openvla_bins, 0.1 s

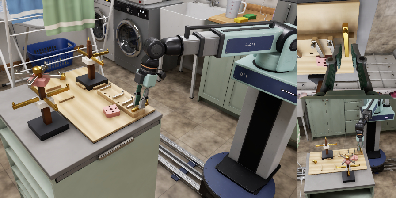R -37 17 1052, -25 91 34, 69 41 -60, 20. Base. Camera 635, 4 -85 -53

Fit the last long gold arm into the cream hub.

127 129 128 128 128 128 53 128 128 128
